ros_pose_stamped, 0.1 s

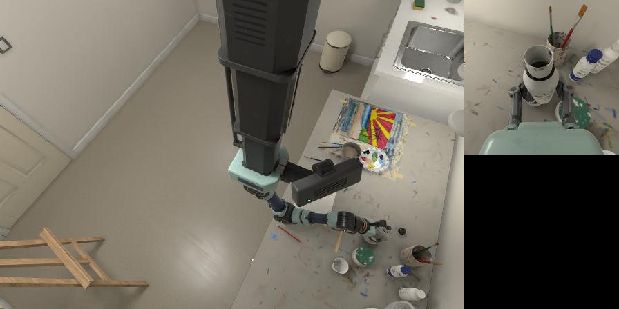R 583 113 175, 82 29 -50, 36 -93 5, 47. Base. Camera 159 -400 1451, -28 40 -87, 89 46 -7
pose: {position: {x: 0.5829, y: 0.1128, z: 0.1751}, orientation: {x: -0.850, y: -0.169, z: -0.494, w: 0.070}}
gripper: {position: 0.0465}
base: {forward: 0.0000, left: 0.0000, turn_left: 0.000}

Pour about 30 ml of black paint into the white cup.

pose: {position: {x: 0.5616, y: 0.0625, z: 0.1791}, orientation: {x: -0.854, y: -0.149, z: -0.497, w: 0.035}}
gripper: {position: 0.0407}
base: {forward: -0.0001, left: -0.0001, turn_left: 0.000}
